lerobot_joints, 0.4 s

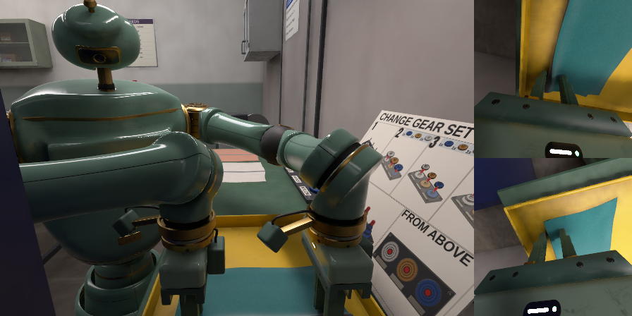R joints 102 8 -85 76 -133 116 -27, 563 -4 24, 0 0 -100, -83 55 0, 26. L joints 98 15 -72 54 117 -123 -44, 664 148 24, 0 1 -100, -83 55 1, 26. Torso joints 200. Base. Camera 830 -116 322, -79 56 -26, 58 81 -1
{"right_j1.pos": 101.9, "right_j2.pos": 8.2, "right_j3.pos": -84.6, "right_j4.pos": 75.8, "right_j5.pos": -132.6, "right_j6.pos": 115.7, "right_j7.pos": -27.5, "right_grip.pos": 24, "left_j1.pos": 97.5, "left_j2.pos": 15.0, "left_j3.pos": -72.0, "left_j4.pos": 54.2, "left_j5.pos": 117.1, "left_j6.pos": -123.0, "left_j7.pos": -44.1, "left_grip.pos": 24, "t1.pos": 200.3, "forward.pos": 0.0, "left.pos": 0.0, "turn_left.pos": 0.0}

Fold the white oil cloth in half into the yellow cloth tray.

{"right_j1.pos": 102.9, "right_j2.pos": 8.5, "right_j3.pos": -84.7, "right_j4.pos": 74.5, "right_j5.pos": -132.1, "right_j6.pos": 115.7, "right_j7.pos": -29.0, "right_grip.pos": 31, "left_j1.pos": 98.7, "left_j2.pos": 12.5, "left_j3.pos": -71.8, "left_j4.pos": 49.7, "left_j5.pos": 116.4, "left_j6.pos": -123.1, "left_j7.pos": -45.8, "left_grip.pos": 31, "t1.pos": 200.4, "forward.pos": 0.2, "left.pos": -0.1, "turn_left.pos": 0.0}
